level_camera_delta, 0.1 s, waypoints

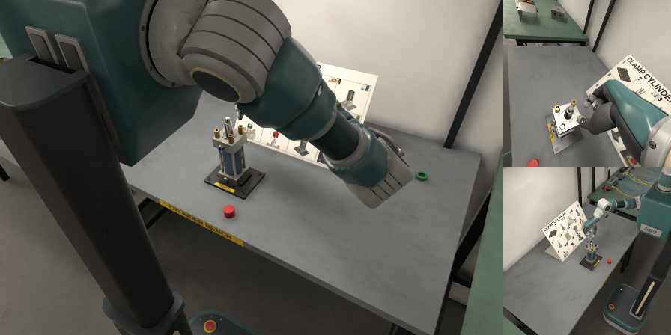R -62 526 800, -31 95 -7, -20 0 98, 11, tips 15 28 124, 15 65 126, 7 43 74, -10 40 66, -22 39 60. Base. Camera 771, -4 67 74, 100 6 0

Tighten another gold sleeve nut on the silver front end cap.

R501500500500500499501t499499500i500501499m500500499r500500500l500500500 B500500500
